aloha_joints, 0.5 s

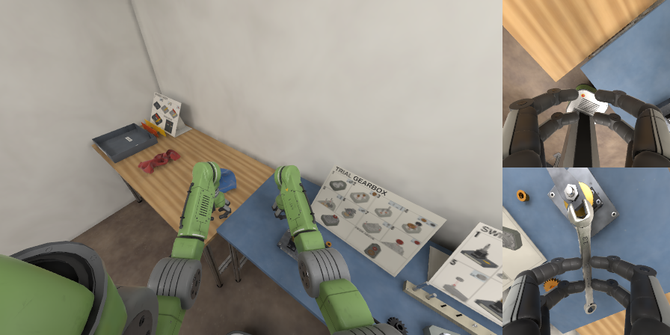R joints -22 28 29 44 129 124 40, 604 -23 121, 6 -12 -99, -45 88 -13, 8, tips 18 -12 128, 18 12 130, -18 14 131, -18 -9 128. L joints 10 -18 81 43 130 135 -124, 496 271 159, 0 0 -100, 44 -90 0, 20, tips 18 18 130, 18 -18 131, -18 -18 130, -18 18 130. Torso joints 827. Base. Camera 116 22 830, 72 18 -67, 24 -97 0
[0.173, -0.307, 1.412, 0.755, 2.261, 2.359, -2.168, 0.16, 0.018, 0.018, 0.130, 0.018, -0.018, 0.131, -0.018, -0.018, 0.130, -0.018, 0.018, 0.130, -0.381, 0.482, 0.507, 0.765, 2.257, 2.160, 0.705, 0.07, 0.018, -0.012, 0.128, 0.018, 0.012, 0.130, -0.018, 0.014, 0.131, -0.018, -0.009, 0.128, 0.827, 0.000, 0.000, 0.000]

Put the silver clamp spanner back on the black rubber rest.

[0.173, -0.308, 1.412, 0.755, 2.260, 2.359, -2.167, 0.16, 0.018, 0.018, 0.130, 0.018, -0.018, 0.131, -0.018, -0.018, 0.130, -0.018, 0.017, 0.130, -0.338, 0.487, 0.518, 0.767, 2.329, 2.192, 0.655, 0.00, 0.018, -0.008, 0.127, 0.018, 0.007, 0.129, -0.018, 0.007, 0.129, -0.018, -0.003, 0.124, 0.827, 0.000, 0.000, -0.001]
